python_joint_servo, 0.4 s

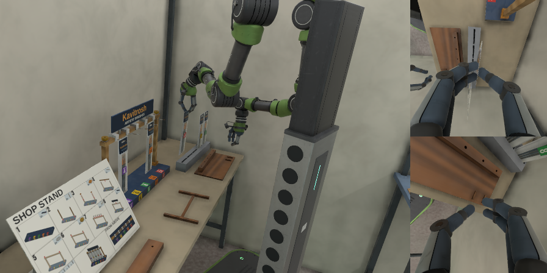R joints 4 -13 95 11 -93 28, 398 -239 151, 39 -17 -91, 75 -52 42, 13, tips 0 -16 146, 12 15 147, -12 15 147. L joints -33 20 82 -31 -77 -128, 575 -30 320, 0 -1 -100, 94 34 -1, 0, tips 0 6 146, 12 -8 147, -12 -8 146. Torso joints 823. Base. Camera -515 1148 794, 58 -73 -36, -75 -65 10
right.servo_j([0.063, -0.232, 1.653, 0.190, -1.621, 0.490])
right.gripper.move(0.013)
right.move_thumb(0.000, -0.016, 0.146)
right.move_index(0.012, 0.015, 0.147)
right.move_middle(-0.012, 0.015, 0.147)
left.servo_j([-0.572, 0.356, 1.433, -0.545, -1.352, -2.225])
left.gripper.move(0.000)
left.move_thumb(0.000, 0.006, 0.146)
left.move_index(0.012, -0.008, 0.147)
left.move_middle(-0.012, -0.008, 0.146)
torso.move(0.823)
base.move(0.000, 0.000, 0.000)

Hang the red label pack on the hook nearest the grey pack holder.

right.servo_j([0.088, -0.227, 1.643, 0.192, -1.621, 0.465])
right.gripper.move(0.014)
left.servo_j([-0.586, 0.371, 1.409, -0.555, -1.354, -2.213])
left.move_thumb(0.000, -0.003, 0.141)
left.move_index(0.012, 0.000, 0.144)
left.move_middle(-0.012, -0.002, 0.144)
base.move(-0.006, 0.060, -0.001)
